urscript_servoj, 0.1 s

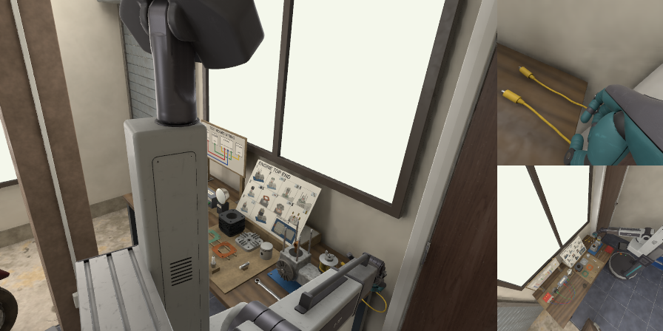R joints -20 71 151 3 -38 21, 697 275 802, -12 24 -96, 99 5 -11, 6, tips 18 30 104, 18 66 105, 6 36 87, -8 31 78, -18 32 70. Torso joints 706. Base. Camera -192 -295 1729, 47 79 -40, 87 -50 4
servoj([-0.3525, 1.2441, 0.151, 0.0545, -0.6631, 0.3599])
rq_move(239)
set_thumb([0.018, 0.030, 0.104])
set_index([0.018, 0.066, 0.105])
set_middle([0.006, 0.036, 0.087])
set_ring([-0.008, 0.031, 0.078])
set_little([-0.018, 0.032, 0.070])
set_torso([0.706])
set_base([0.000, 0.000, 0.0000])

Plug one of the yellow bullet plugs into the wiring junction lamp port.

servoj([-0.3543, 1.2502, 0.173, 0.3588, -0.6641, 0.0429])
rq_move(237)
set_thumb([0.017, 0.029, 0.104])
set_index([0.017, 0.066, 0.106])
set_little([-0.018, 0.033, 0.070])
